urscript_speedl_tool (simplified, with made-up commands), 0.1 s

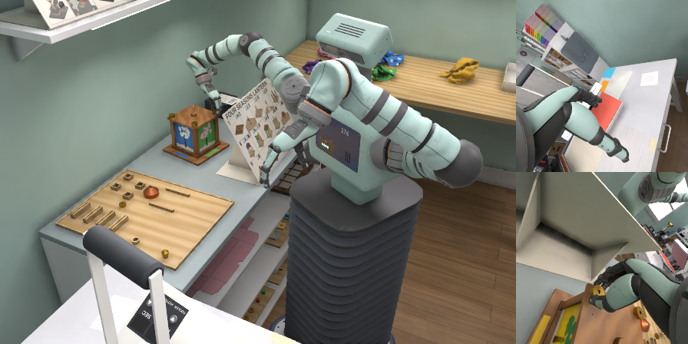R -172 865 1754, 1 100 0, 57 0 -82, 16, tips 13 26 104, 20 54 105, 5 55 105. L 54 523 789, 0 100 0, 83 0 55, 81, tips 13 10 103, 18 -89 104, 3 -90 105. Base. Camera 1036, 0 55 83, 100 0 0

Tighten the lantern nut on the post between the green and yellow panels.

right: speedl(in_tool([-0.002, 0.012, 0.000, -0.01, 0.02, 2.22]), a=5)
right: rq_move(253)
right: set_thumb([0.000, 0.000, 0.000])
right: set_index([0.000, 0.000, 0.000])
right: set_middle([0.000, 0.000, 0.000])
left: speedl(in_tool([0.000, 0.000, 0.000, 0.00, 0.00, 0.00]), a=5)
left: rq_move(0)
left: set_thumb([0.000, 0.000, 0.000])
left: set_index([0.000, 0.000, 0.000])
left: set_middle([0.000, 0.000, 0.000])
set_base([0.000, 0.000, 0.00])
